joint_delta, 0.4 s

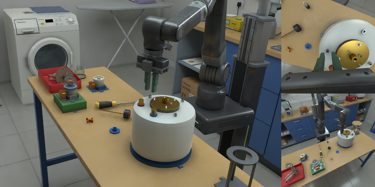R joints -31 25 79 0 76 1, 504 190 228, 1 0 -100, -49 87 0, 19. Torso joints 374. Camera 1012 1150 698, -40 -82 -42, -91 42 5

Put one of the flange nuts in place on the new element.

R502503504501496493500
